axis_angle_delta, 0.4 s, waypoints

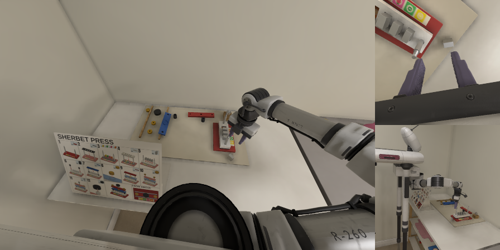R 613 -172 964, 1 -1 -100, -67 -74 0, 43. Base. Head 7 50. Camera 246 9 1462, 64 8 -77, 12 -99 0

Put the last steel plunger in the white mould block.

position: -2.9 -0.6 -7.2; rotation: 0.14 0.38 -0.91 1.4
base: 0.0 0.0 0.0
